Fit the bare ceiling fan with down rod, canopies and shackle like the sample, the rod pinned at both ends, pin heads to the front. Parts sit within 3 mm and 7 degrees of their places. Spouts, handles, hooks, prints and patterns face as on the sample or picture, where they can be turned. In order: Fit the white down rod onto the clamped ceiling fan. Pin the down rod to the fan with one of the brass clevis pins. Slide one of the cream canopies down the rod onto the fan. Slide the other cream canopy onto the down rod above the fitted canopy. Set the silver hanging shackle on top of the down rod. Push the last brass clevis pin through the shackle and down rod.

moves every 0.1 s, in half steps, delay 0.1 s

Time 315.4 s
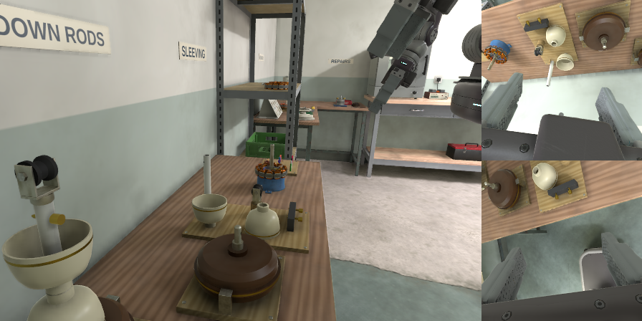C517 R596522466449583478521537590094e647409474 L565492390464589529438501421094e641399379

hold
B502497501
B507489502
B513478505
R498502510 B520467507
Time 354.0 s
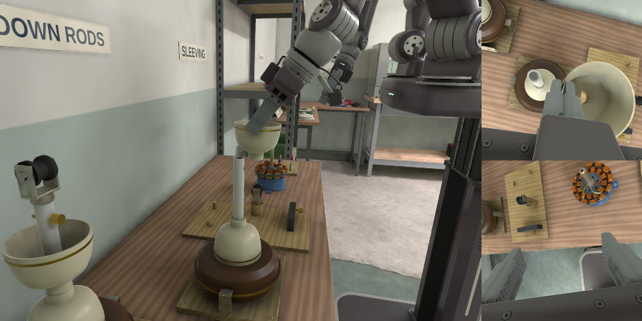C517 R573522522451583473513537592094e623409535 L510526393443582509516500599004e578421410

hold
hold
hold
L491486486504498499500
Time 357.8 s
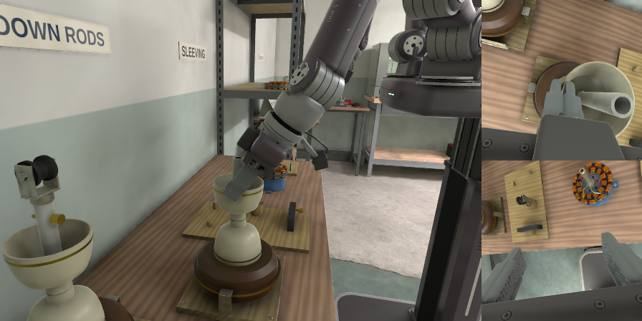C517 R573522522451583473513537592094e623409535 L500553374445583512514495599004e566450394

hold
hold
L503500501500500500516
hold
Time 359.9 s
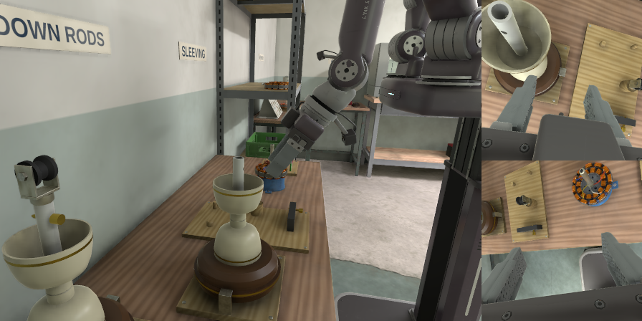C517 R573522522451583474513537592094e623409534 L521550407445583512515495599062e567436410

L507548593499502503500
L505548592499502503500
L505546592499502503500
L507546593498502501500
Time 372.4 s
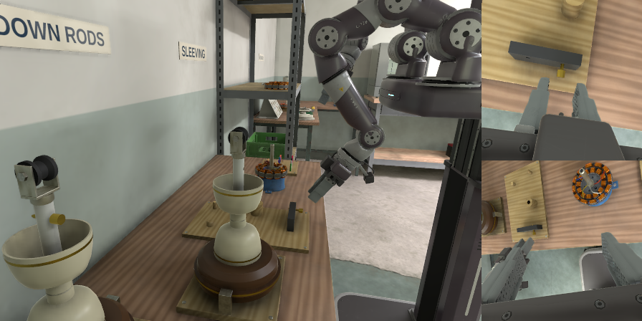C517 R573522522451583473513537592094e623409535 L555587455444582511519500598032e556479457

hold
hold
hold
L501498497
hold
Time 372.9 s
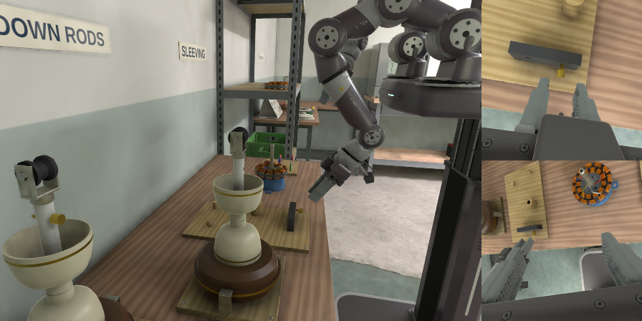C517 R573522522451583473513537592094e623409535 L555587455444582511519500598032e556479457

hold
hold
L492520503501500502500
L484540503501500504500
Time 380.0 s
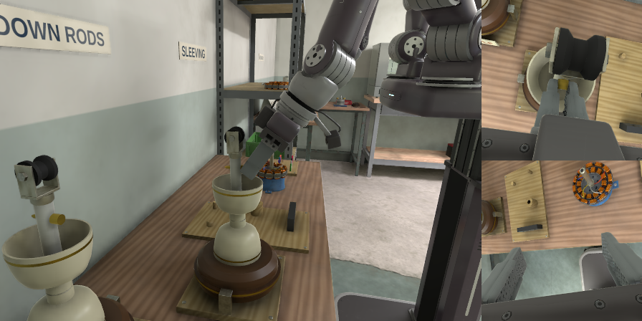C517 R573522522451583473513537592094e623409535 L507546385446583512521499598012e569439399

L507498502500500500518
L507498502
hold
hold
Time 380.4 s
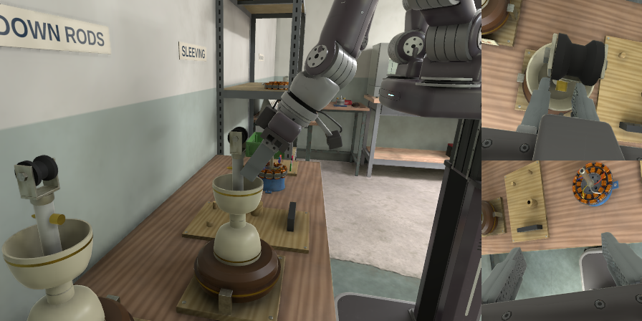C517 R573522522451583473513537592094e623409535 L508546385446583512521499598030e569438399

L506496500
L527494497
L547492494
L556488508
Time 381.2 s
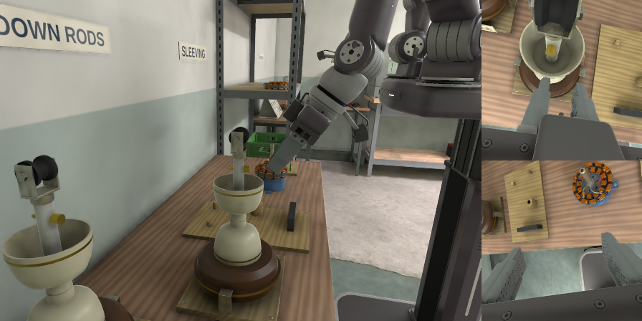C517 R573522522451583474513537592094e623409535 L521542391446583512520499598030e576429403

L530472591500500500500e506458553
L527476577
L521482560
L512490534
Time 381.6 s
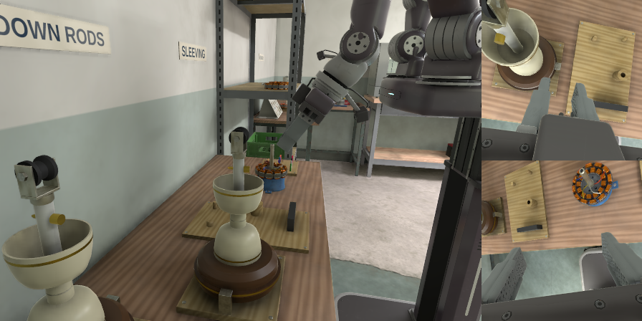C517 R573522522451583473514537592094e622408535 L527536408446583511520500598030e577422413

hold
hold
hold
hold
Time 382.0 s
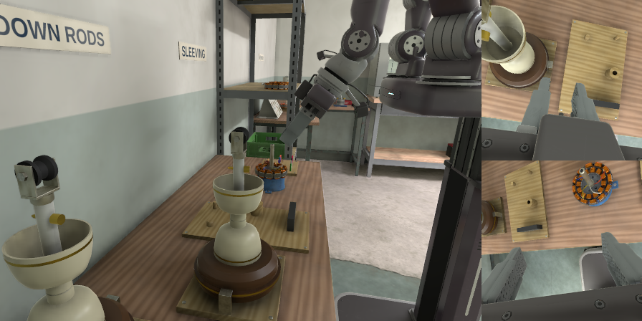C517 R573522522451583473513537592094e622408535 L528536411446583512520499598030e578421414

L503498501
hold
hold
hold
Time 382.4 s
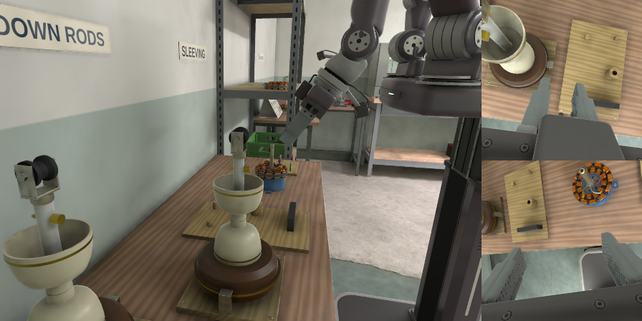C517 R573522522451583473513537592094e622408535 L528536411446583512520499598030e578421414

hold
hold
hold
hold
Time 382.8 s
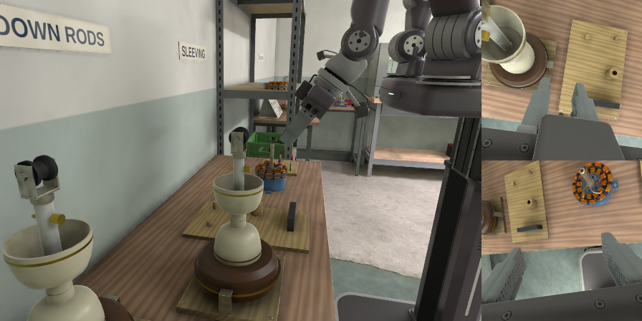C517 R573522522451583473513537592094e622408535 L528536411446583512520499598030e578421414

done
